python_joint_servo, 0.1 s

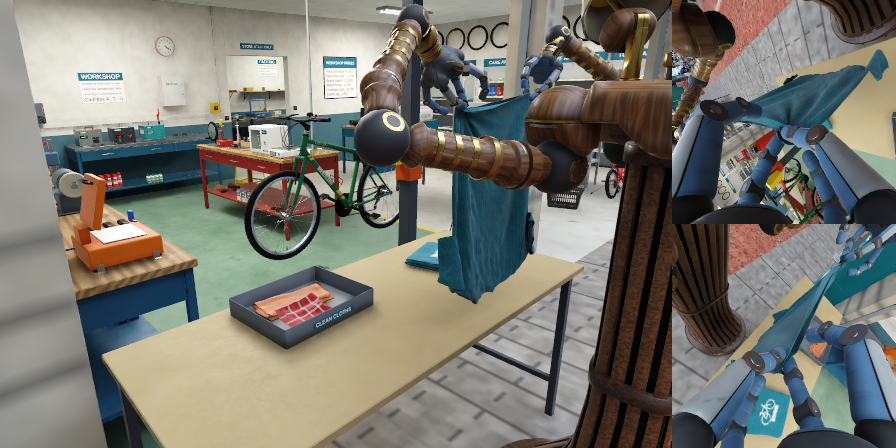R joints 82 97 -45 118 153 -89 59, 399 -247 740, -6 72 -69, 100 2 -7, 0, tips 0 -10 182, 55 0 179, 0 8 183, -55 0 178. L joints 72 98 -43 123 148 -81 5, 397 156 737, -7 -72 -70, -45 65 -62, 1, tips 0 8 179, 55 0 179, 0 -12 179, -55 0 179. Torso joints 423. Base. Camera -353 1295 789, 72 -63 -29, -66 -75 -3
right.servo_j([1.434, 1.698, -0.782, 2.052, 2.676, -1.552, 1.030])
right.gripper.move(0.000)
right.move_thumb(0.000, -0.010, 0.182)
right.move_index(0.055, 0.000, 0.179)
right.move_middle(0.000, 0.008, 0.183)
right.move_ring(-0.055, 0.000, 0.178)
left.servo_j([1.252, 1.708, -0.747, 2.143, 2.585, -1.418, 0.090])
left.gripper.move(0.001)
left.move_thumb(0.000, 0.008, 0.179)
left.move_index(0.055, 0.000, 0.179)
left.move_middle(0.000, -0.012, 0.179)
left.move_ring(-0.055, 0.000, 0.179)
torso.move(0.423)
base.move(0.000, 0.000, 0.000)

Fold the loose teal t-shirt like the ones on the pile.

right.servo_j([1.470, 1.645, -0.769, 2.123, 2.698, -1.544, 1.051])
right.move_thumb(0.000, 0.025, 0.155)
right.move_middle(0.000, -0.044, 0.142)
left.servo_j([1.289, 1.668, -0.739, 2.216, 2.612, -1.393, 0.106])
left.gripper.move(0.000)
left.move_thumb(0.000, -0.021, 0.157)
left.move_index(0.055, 0.000, 0.180)
left.move_middle(0.000, 0.029, 0.145)
left.move_ring(-0.055, 0.000, 0.180)
torso.move(0.424)
base.move(0.000, 0.000, -0.001)
